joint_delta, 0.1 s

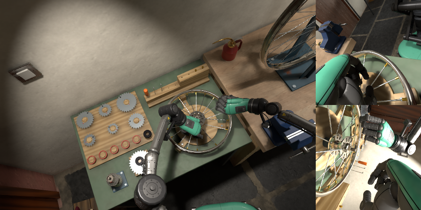R joints 86 32 -96 74 -40 22 51, 657 1 209, 81 30 -49, -35 94 1, 6, tips 18 32 106, 18 62 108, 6 44 74, -10 40 66, -21 39 59. L joints 92 28 -111 52 -40 79 78, 537 156 116, -2 1 -100, 43 90 1, 6, tips 18 -32 106, 18 -62 108, 6 -43 73, -10 -41 64, -22 -40 56. Torso joints 331. Base. Camera 245 224 1181, 40 6 -91, -11 -99 -11

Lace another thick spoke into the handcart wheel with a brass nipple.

R500500499500500499501500t500501500i500500500m500500500r500500499l500500500 L489538537493562523524500t500500500i499500500m500500500r500500502l500500502 B500500500
